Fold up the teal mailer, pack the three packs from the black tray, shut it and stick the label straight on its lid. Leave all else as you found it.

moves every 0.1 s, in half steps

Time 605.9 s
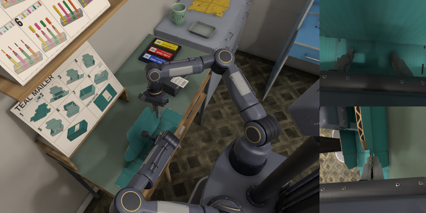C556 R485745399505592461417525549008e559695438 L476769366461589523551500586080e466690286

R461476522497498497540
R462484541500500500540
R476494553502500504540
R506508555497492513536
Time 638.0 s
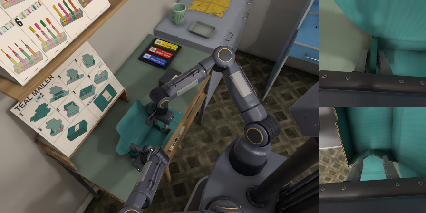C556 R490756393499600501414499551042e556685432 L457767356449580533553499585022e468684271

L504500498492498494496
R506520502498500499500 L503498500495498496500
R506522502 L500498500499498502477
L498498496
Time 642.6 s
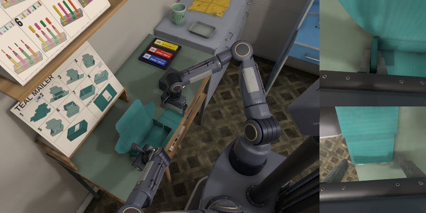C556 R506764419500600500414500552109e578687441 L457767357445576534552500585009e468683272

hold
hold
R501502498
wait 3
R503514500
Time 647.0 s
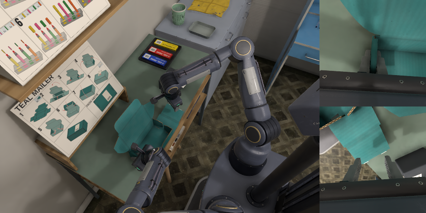C556 R504749417507598518446489583051e572672431 L457767357445576534552500585009e468683272

R507506519488528524492
R506508521489528522500
R505508522488528521493
R505510522486528522500
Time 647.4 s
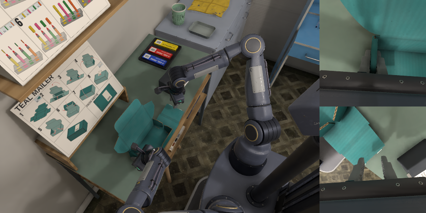C556 R505751422492599508469490594036e583671432 L457767357445576534552500585009e468683272

R506510524488530524492e550504509
R505510522488530524500
R505510522489528522493
R505508522489528522500
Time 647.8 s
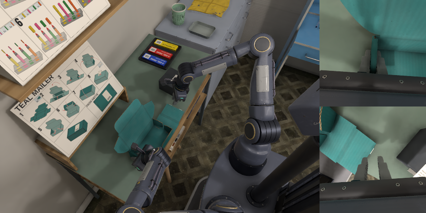C556 R506753426478598504488494599021e593671433 L457767357445576534552500585009e468683272

R503508521488528524495
R503512518486528522500
R500514516488528521497
R500514513489528522500
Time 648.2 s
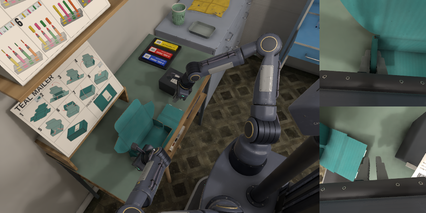C556 R507755430464593501509502600013e600671433 L457767357445576534552500585009e468683272

R498516509488528524500e526504501
R498518506488530524500e520504501
R495520503489528522500
R495520503489530522500
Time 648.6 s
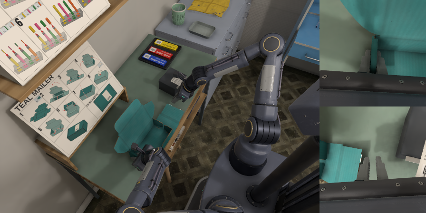C556 R506760432447585504530515594013e604671433 L457767357445576534552500585009e468683272

R493518502489528522500
R495518503489526522500e483482489
R497518500489524519500e487494497
R498518499489522517500
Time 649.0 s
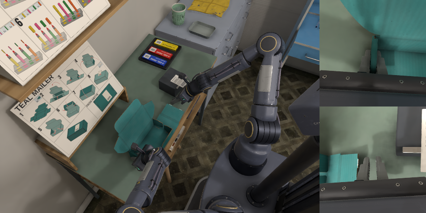C556 R504764433437577508544527586013e602668431 L457767357445576534552500585009e468683272

R498516496490520515500
R496510502494518513500e536568541
R497502503498512509500e525544523
hold
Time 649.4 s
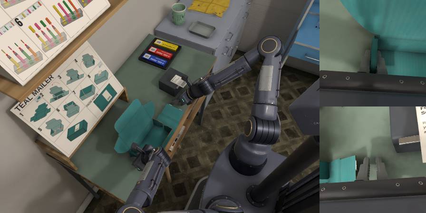C556 R504766433432572512550534580013e607678437 L457767357445576534552500585009e468683272

hold
hold
R490498481498502506500
R480490462497502510509
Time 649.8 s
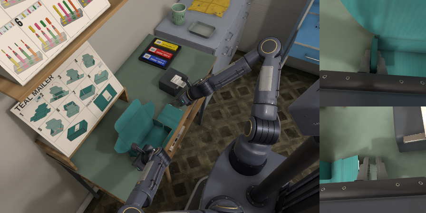C556 R502766430430571511550536579013e607681438 L457767357445576534552500585009e468683272

R477472459497502510500
R477452462498502506525
R471438447495498503500
R465436433495496503526e467444474
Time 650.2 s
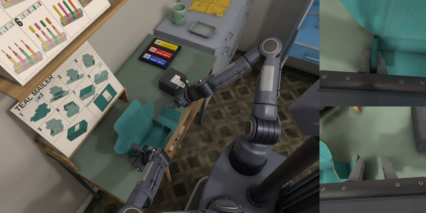C556 R497755423428568511549540577044e606680438 L456767356444576534552500585009e468683272

R467442443497498503500e467454477
R465456439497498503511e461478490
R464474438e451502505
R462490434
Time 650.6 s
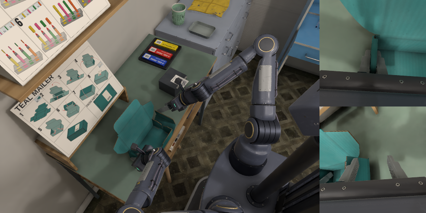C556 R490748411426567510548542577062e598674435 L456767356444576534552500585009e468683272

R462508434
R467524440500498500496
R473536451
R478542461501500498494
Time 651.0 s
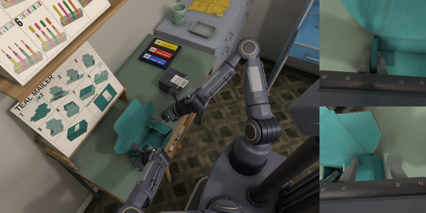C556 R483753399426567509548543577062e584683440 L456767356444576534552500585009e468683272

R489534475506500492500
R498520487512498486500
R501510496516498485500
R501512498517498483494
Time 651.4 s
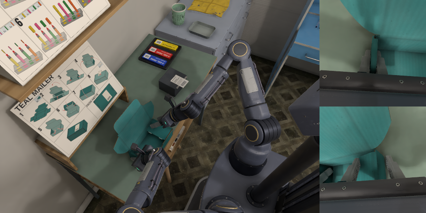C556 R482757397432572514550532580051e574684438 L456767356444576534552500585009e468683272

R506524500519498477500
R507536501520498473492
R508544499523498473500
R508546499523498473475
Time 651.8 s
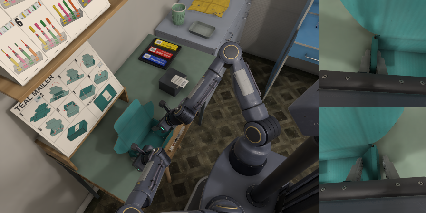C556 R483764397445580524553510584036e564682434 L456767356445576534552500585009e468683272

R509530505518500481500
R510512513512500489471
R513508516
R511508515
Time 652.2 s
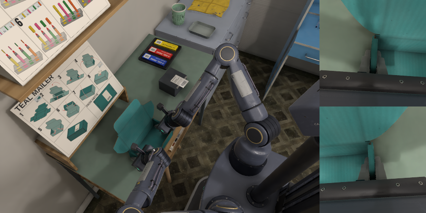C556 R484766398451582530553501585009e559681431 L456767357445576534552500585009e468683272

hold
R503504503
hold
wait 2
R497506503505500510506
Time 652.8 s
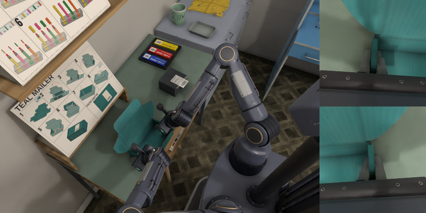C556 R484766398451582531553500585009e559681431 L456767357445576534552500585009e468683272

R493508505511502518500
R493514505510502519500
R493522505507502514500
R497526503504502508500
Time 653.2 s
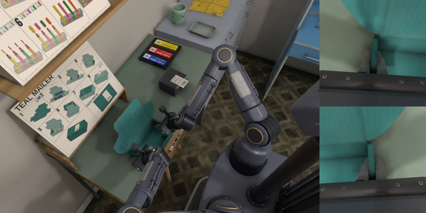C556 R483766399444575536553499585010e557682431 L456767357445576534552500585009e468683272

R497530503502502507500
R497532503504502508500
R496532505505500510510
hold
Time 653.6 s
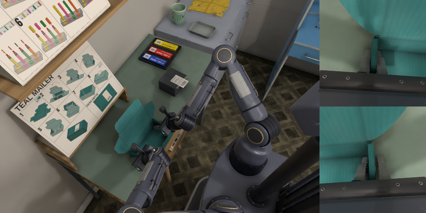C556 R483767399444575535553500585020e557683431 L456767357445576534552500585009e468683272

R498530506506502508509
R498528509516502506500
R500524513527502502500
R498524514534502500500
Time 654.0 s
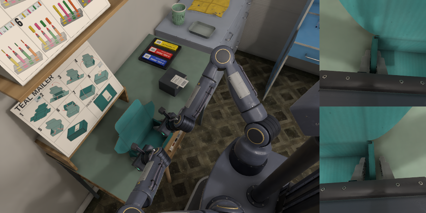C556 R483766400447574541552491585029e555682430 L456767357445576534552500585009e468683272

R498524514534502500500
R497526510526502504500
R496526507516502506500
R496526505
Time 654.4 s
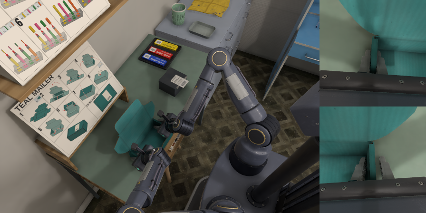C556 R484766401449572547550480584029e551681427 L456767357445576534552500585009e468683272

hold
hold
R497518500496506507503
R498508496484506507500 L499508502503500505521
R495502493480506514500 L499504502503502505500
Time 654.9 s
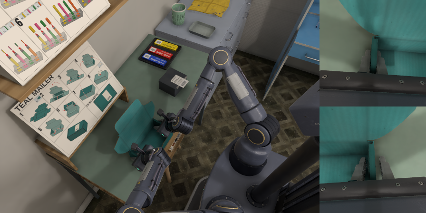C556 R484767400450576542551487585029e553681428 L456767357445576534552500585009e468683272

R492494494480504520500e528516526 L496494502503504505500e496508492
R493472496486502517500 L496472502
R500448497495500509500 L503448497503502503512
R523434488504492495500 L528430479507500495500
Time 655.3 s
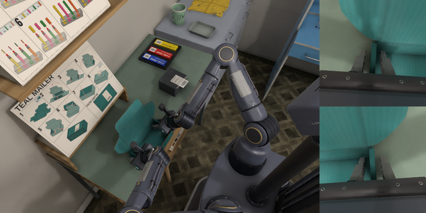C556 R483761399444575535553500585032e560679430 L456761357444575536554500584030e470680269

R545436478506482481505 L549424460509502486491
R559438479505478475500 L548432446507512482500
R563442493501482474504e578442482 L532444441504522483496e581442398
R565458526494492476500e593458492 L512464442502530488500
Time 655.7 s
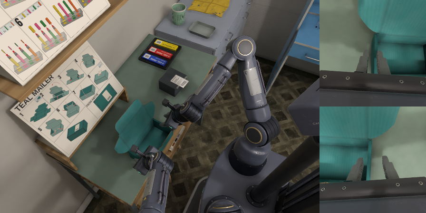C556 R494748396452582530541490591041e573665425 L464747347456579543560490580017e485666252

R563476559486504480504e601472499 L498480446501536493495
R558484583483510483500e599482500 L491484448500540494500
R546486591482510484503e581494503 L490484447501538496497
R519488595486510486500e548514514 L490484447501538496500e508572407
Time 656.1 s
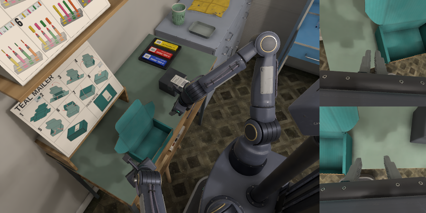C556 R505744411465591522544495590048e593661425 L463743336472580553578487562008e495666234

R492492596489508488500 L490484447501540496500
R469498592492506491500 L491484445500540494500
R459500591494506492504 L494484445500540494492
R455500590495506493500e461548537 L495484444500540494500
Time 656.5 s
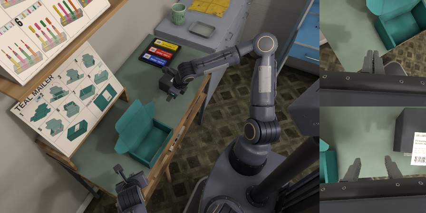C556 R501743430472595517548498588052e592668431 L461739325490581558591483538000e495685218

R454498592494504495503e456552533 L494486445500538494500
R453498589494504495500e451550527 L497492466500526497500
R456498583495504493500e446546520
R473500553 L503502500
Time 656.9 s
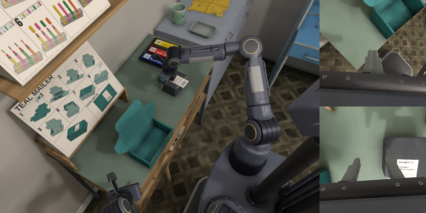C556 R491743449477597513550500586055e583678437 L459737318503580560596481521000e495694214

R492500522500502500500
hold
hold
hold
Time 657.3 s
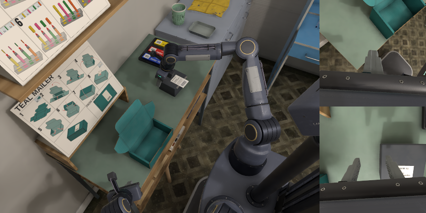C556 R490743451478597513551500586055e581680438 L459738318503581559596481521000e495694214

hold
B501497500
B504488500
R502500501 B508474500
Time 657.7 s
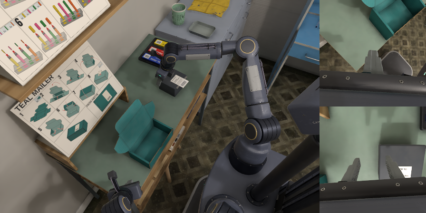C556 R490742454478597513551500586055e581679440 L460738320503580559596481521000e495694216

B513461500
B516452500
B518443500
B519440500
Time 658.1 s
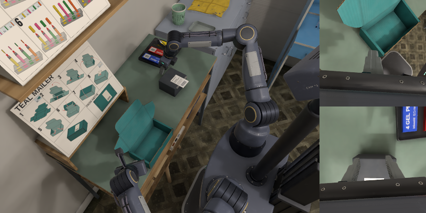C556 R495743476478597513551500586055e585680459 L464738342503581559596481521000e499694235

B520439500
B518444499
B516451500
B513460500
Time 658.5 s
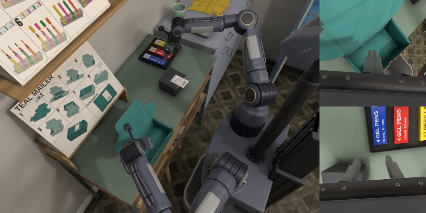C556 R500743500477597513551501586055e590680483 L469737366503581559596481521000e504694259

B509472500
B505485500
hold
hold
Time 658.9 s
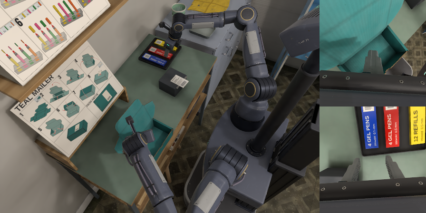C556 R501743505478597513551500586055e592679491 L470738371503581559596481521000e505694267

hold
hold
hold
hold
hold
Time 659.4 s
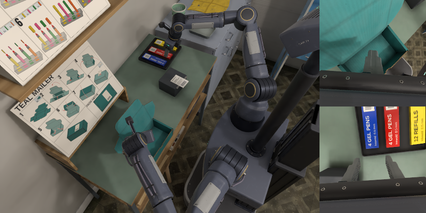C556 R501743505478597513551500586055e592680491 L470738371503581559596481521000e505694267

R468502520 L476498467
R435506542 L449498433
R416512550 L434500418
R419518549e409554493 L435500419e509530486
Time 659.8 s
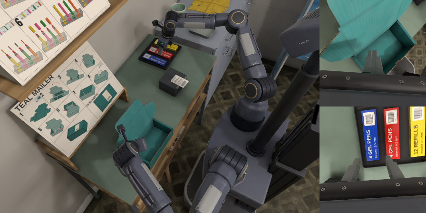C556 R490744512478597512551501586055e580685491 L461737360503581559596481521000e508697264

R438540539e426558495 L436500417e501528490
R461560527 L438498419e495524496
R483544514 L438498419e492518501
R496516505 L441500424e488512505
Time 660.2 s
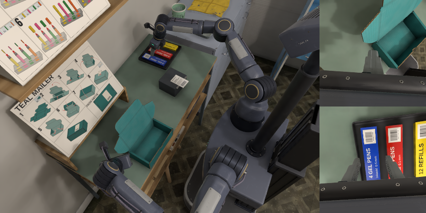C556 R480754518478597512551501586055e569695491 L447738344503580559596481520000e508703262

L462500452e490506505
L487498484e493500505
Le499498502
hold
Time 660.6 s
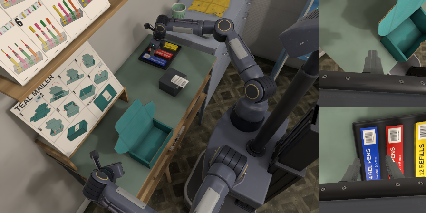C556 R480754518478597513551500586055e569695491 L442738337503581559596481521000e507703263

hold
R501500498 L503500500
R501508498
R501526498
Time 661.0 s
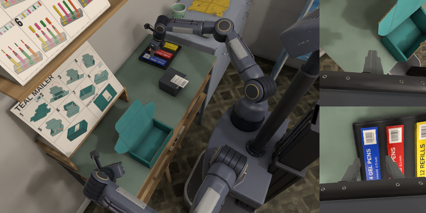C556 R480755518478597513551500586055e569695491 L442738337503581559596481521000e507703263

R501538498
R501542498
R503540500
R503534500
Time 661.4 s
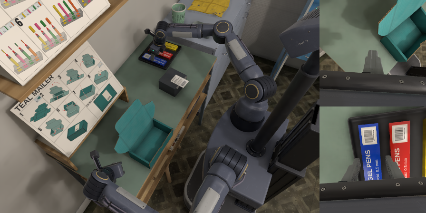C556 R480764518478597513551500586055e569699492 L442738337503581559596481521000e507703263

R503528500
R501524498
R501516498
R503508500
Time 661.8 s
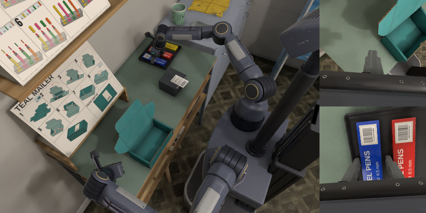C556 R480768518478597513551500586055e569701492 L442738337503581559596481521000e507703263

hold
hold
R500498500500500500480
hold
hold
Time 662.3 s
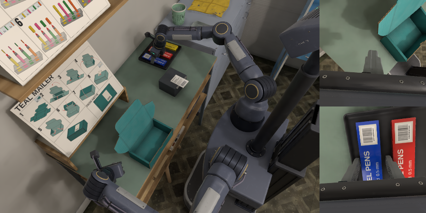C556 R480769518478597513551500586055e568701492 L442738337503581559596481521000e507703263

R503498500
hold
hold
R503474500
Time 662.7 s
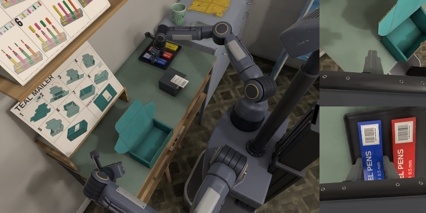C556 R480769518478597513551500586043e568701492 L442738337503581559596481521000e507703263

R503430500e501474493
R504398493502496501500e503458490
R508392481500492500500e508454488
R514414459500482500500e516458493
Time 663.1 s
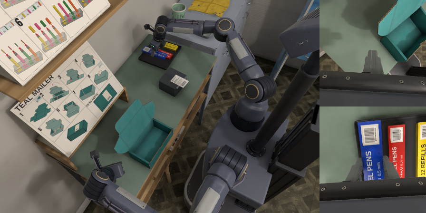C556 R480751516477597513549500587043e570693490 L442738337503581559596481521000e507703263

R522448434500472500500e531466500
R527478418500464500500e537474505
R528492414500462500500e535480506
R529498410498462499500e532484506
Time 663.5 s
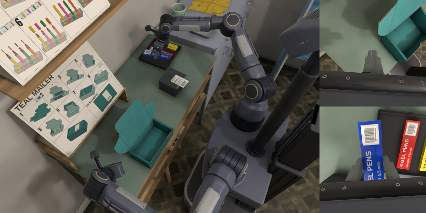C556 R484744501475596508527499596043e578687491 L442738337503581559596481521000e507703263

R531500411498462499500e527488505
R528498414500462500500
R528498414500462500500
R530498412498462499500
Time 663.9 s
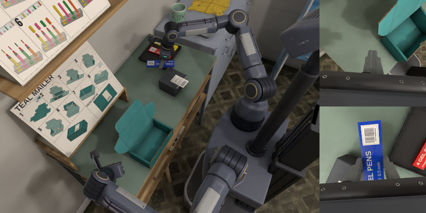C556 R490744482474597501500499600043e583684491 L442738337503581559596481521000e507703263

R530498412497462500500e512498502
R530500412500462500500e506502502
R531500411500462500500
R528498414498462499500
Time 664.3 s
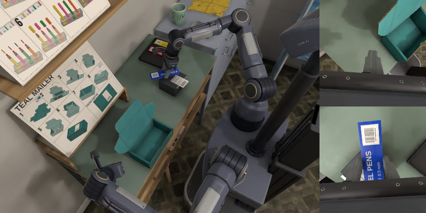C556 R495744464475597494473499596043e585683491 L442738337503581559596481521000e507703263

R530498412498462499500
R531498414500462500500
R532498412499462502500e486506498
R531498411499462502500e479510498
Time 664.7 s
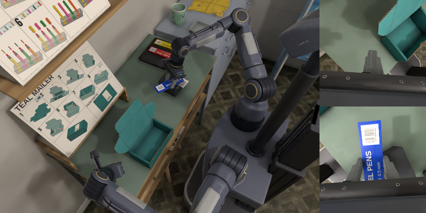C556 R501744445478597487448499585043e583682490 L442738337503581559596481521000e507703263

R531500414498462499500
R531498414498462499500
R531498411500460500500
R521500407500464500500e447508482
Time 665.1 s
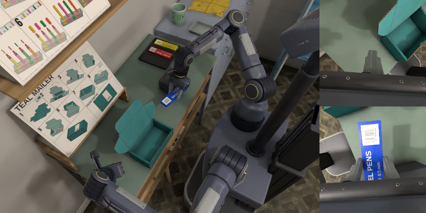C556 R507744427482597481426500568043e577683488 L442738337503581559596481521000e507703263

R504502399500468500500e427512472
R482504398500478500500e413510458
R459504403499488502500e407508445
R445506407e408510435
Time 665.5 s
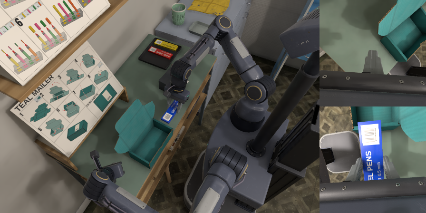C556 R503745406486597479416500554043e559685480 L442738337503581559596481521000e507703263

R440506413e415510430
R437506413e420512424
R437506413e425516418
R437506413e432518416
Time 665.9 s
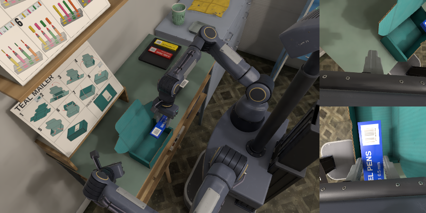C556 R491747390486597478416500554043e542687465 L442738337503581559596481521000e507703263

R437506410e436520409
R450504429
R477502468
R495498496
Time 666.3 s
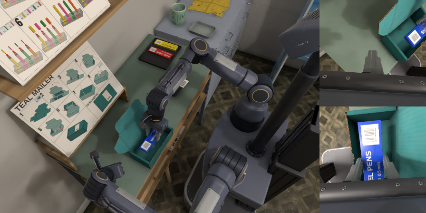C556 R480749373486597479416500554043e533690451 L442738337503581559596481521000e507703263

hold
hold
hold
hold
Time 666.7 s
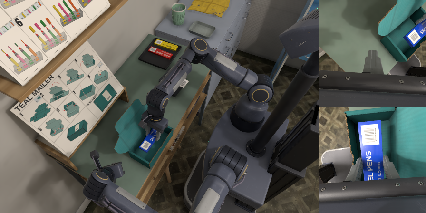C556 R479748374486597478416500554043e533690451 L442738337503581559596481521000e507703263

R503496503
hold
hold
hold
R503528503
